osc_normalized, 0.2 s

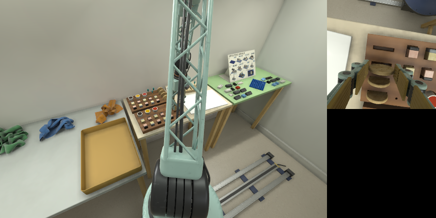R 235 -608 88, 0 -1 -100, 63 78 -1, 60. Base. Camera 15 134 738, 31 -68 -67, -91 -41 0

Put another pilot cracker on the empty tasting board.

[0.000, 0.000, -0.037, 0.000, 0.000, 0.000, 0.33, 0.000, 0.000, 0.000]
